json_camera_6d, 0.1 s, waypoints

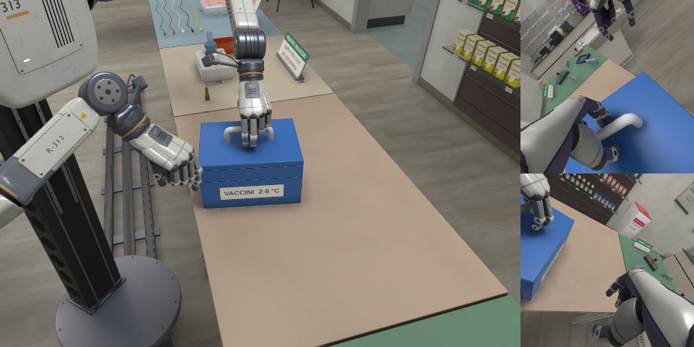R -164 19 806, 0 77 64, 98 12 -14, 34, tips 15 13 124, 15 80 126, 7 44 74, -10 40 66, -22 39 59. L -30 -94 1014, 0 77 64, -11 -63 77, 36, tips 14 -23 124, 24 -75 125, 6 -73 125, -10 -41 65, -21 -40 59. Base. Camera 728, -1 -77 -64
{"right": {"position": [-0.164, 0.019, 0.806], "rotation": [0.184, -0.627, 0.757, 0.983, 0.120, -0.139], "gripper": 0.034, "thumb": [0.015, 0.013, 0.124], "index": [0.015, 0.080, 0.126], "middle": [0.007, 0.044, 0.074], "ring": [-0.010, 0.040, 0.066], "little": [-0.022, 0.039, 0.059]}, "left": {"position": [-0.030, -0.094, 1.014], "rotation": [-0.994, 0.071, -0.084, -0.110, -0.631, 0.768], "gripper": 0.036, "thumb": [0.014, -0.023, 0.124], "index": [0.024, -0.075, 0.125], "middle": [0.006, -0.073, 0.125], "ring": [-0.010, -0.041, 0.065], "little": [-0.021, -0.040, 0.059]}, "base": [0.000, 0.000, 0.000]}

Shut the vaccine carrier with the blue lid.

{"right": {"position": [-0.162, 0.019, 0.807], "rotation": [0.184, -0.627, 0.757, 0.983, 0.121, -0.138], "gripper": 0.035, "thumb": [0.015, 0.012, 0.124], "index": [0.015, 0.080, 0.126], "middle": [0.007, 0.044, 0.074], "ring": [-0.010, 0.040, 0.066], "little": [-0.021, 0.039, 0.059]}, "left": {"position": [-0.031, -0.131, 0.997], "rotation": [-0.994, 0.068, -0.088, -0.112, -0.634, 0.766], "gripper": 0.059, "thumb": [0.016, -0.011, 0.125], "index": [0.024, -0.082, 0.125], "middle": [0.006, -0.083, 0.126], "ring": [-0.010, -0.040, 0.066], "little": [-0.022, -0.040, 0.058]}, "base": [0.000, 0.000, -0.001]}
